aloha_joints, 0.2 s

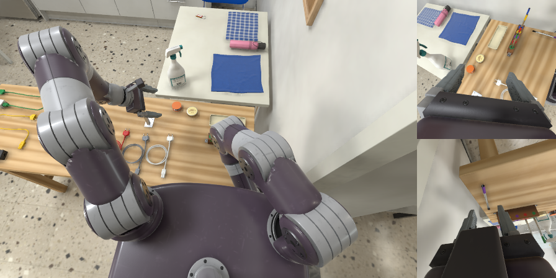R joints -37 87 29 112 24 -79 -150, 280 -132 73, 60 -4 -80, 7 100 0, 50. L joints 32 44 23 93 75 45 3, 493 278 288, 42 -54 -73, -91 -30 -30, 94. Torso joints 927. Camera 5 9 983, 45 5 -89, 11 -99 0
[0.551, 0.774, 0.395, 1.620, 1.309, 0.778, 0.057, 1.00, -0.645, 1.519, 0.511, 1.955, 0.410, -1.382, -2.617, 0.53, 0.927]

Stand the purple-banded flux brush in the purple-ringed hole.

[0.550, 0.774, 0.395, 1.620, 1.309, 0.778, 0.058, 1.00, -0.666, 1.575, 0.502, 1.889, 0.421, -1.356, -2.598, 0.25, 0.927]
